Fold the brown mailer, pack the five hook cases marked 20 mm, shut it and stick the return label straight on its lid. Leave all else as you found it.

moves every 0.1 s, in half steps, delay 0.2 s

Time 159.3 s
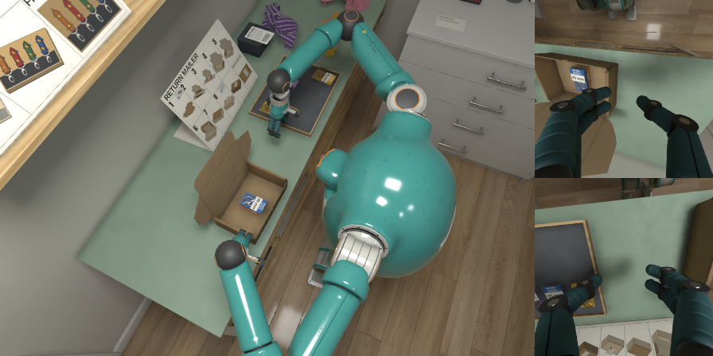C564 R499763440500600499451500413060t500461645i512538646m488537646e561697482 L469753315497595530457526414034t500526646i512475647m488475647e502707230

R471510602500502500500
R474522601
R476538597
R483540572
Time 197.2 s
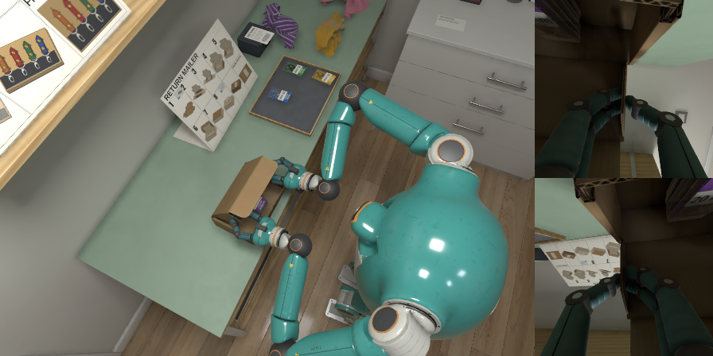C564 R490761390417520552446496416000t500492644i512506645m488507646e557718423 L465762341413520546454505411000t500507644i512493646m488494646e504764240

R509524498514498518500 L505534495507502520500
R502508501
hold
hold
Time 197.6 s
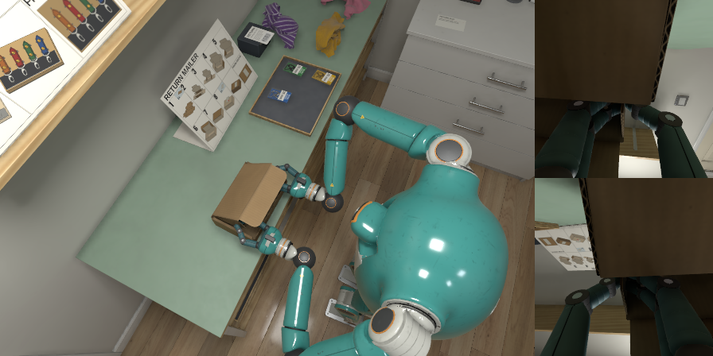C564 R492767389414500551449497414000t500492644i512506645m488507646e555726419 L467768340412499548452503412000t500507644i512493646m488494647e510768237

Lt500485492i500512494m500514493
Lt500495498i500504498m500505498
R500500500 Lt500501500i500499500m500499500
Lt500502500i500498500m500498500
Lt500503500i500496500m500497500
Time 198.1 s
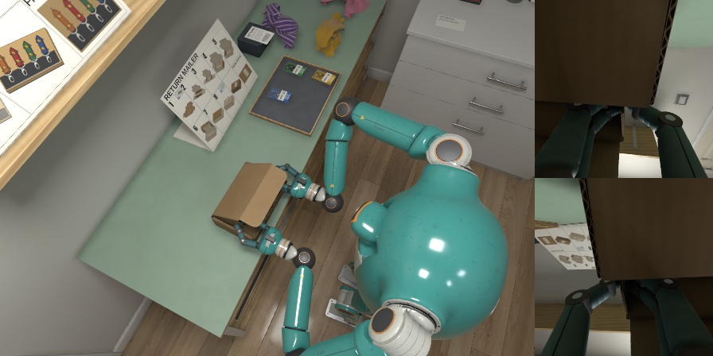C564 R492767389414500552448498414000t500492644i512506645m488507646e555726419 L467768340412499548452503412000t500509645i512492646m488493647e510768237

Lt500503499i500495500m500496500
Lt500512500i500488501m500486500
Lt500515500i500489501m500487500
L500500500t500512500i500491500
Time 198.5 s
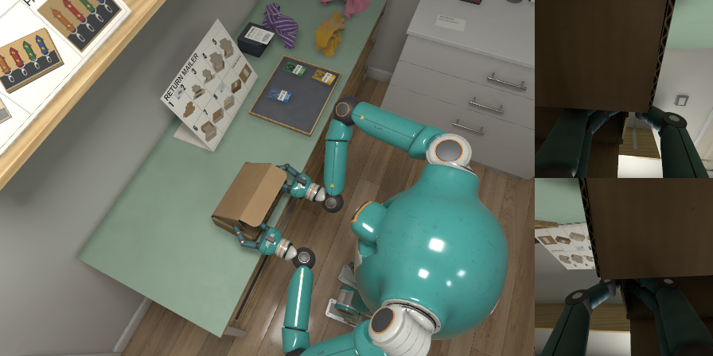C564 R492767389414500552448497414000t500492644i512506645m488507646e555726419 L467769340412500548452503412012t500515645i512486646m488487647e510768237

Lt500503500m500495500
L503500497499500498500i500498500
L524498486492500490500
L544494472487500480500
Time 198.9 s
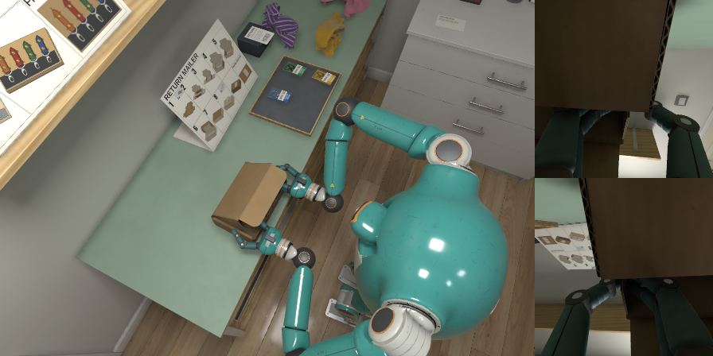C564 R492767389414500552448498414000t500492644i512506645m488507646e555726419 L467769339412501548452503412030t500525645i512478646m488477647e510768237

L550494468484498473500
L543494470485498471500e492488492
L536494474488500468500e486486496
L525494476489502464500t500504501i500496500m500496500
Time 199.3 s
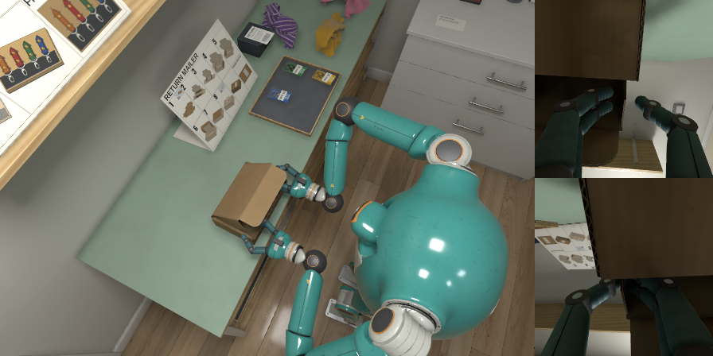C564 R492767389414500552448498414000t500492644i512506645m488507646e555726419 L477768333414521546453502412030t500524645i512477647m488477647e510767234

L504496470482504466500
L481492464477508471500t500503500
L468492465474510474500
L464488470474510474500t500503500i500496500m500497500
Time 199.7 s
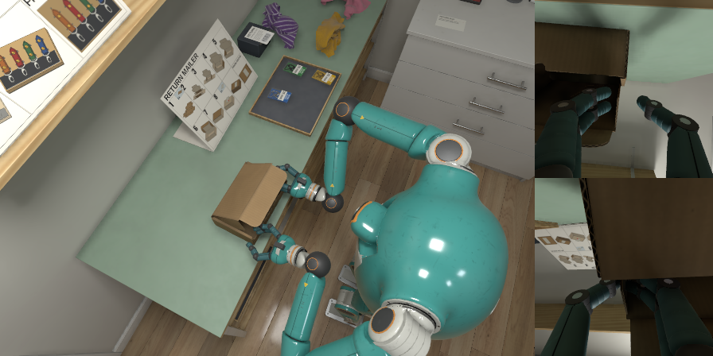C564 R492767389414500552448498414000t500492644i512506645m488507646e555726419 L478767326424547545450502413037t500528646i512474647m488474647e505760230

L461488477482514473500t500511500i500489500m500489500
L453486483493518471500
L445480488502522469500
Rm500483492 L439474490508524469500t500502500m500497500
